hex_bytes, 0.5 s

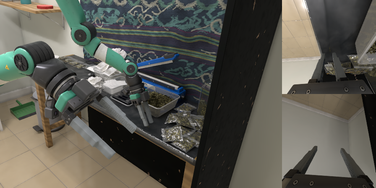R -29 287 372, 76 54 -36, 43 0 90, 80. L 56 559 848, 35 88 -31, 65 1 76, 24. Base. Camera 588, 2 45 89, 100 -4 0

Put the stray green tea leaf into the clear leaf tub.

80080080080080080000083983485D800800800B38800800800
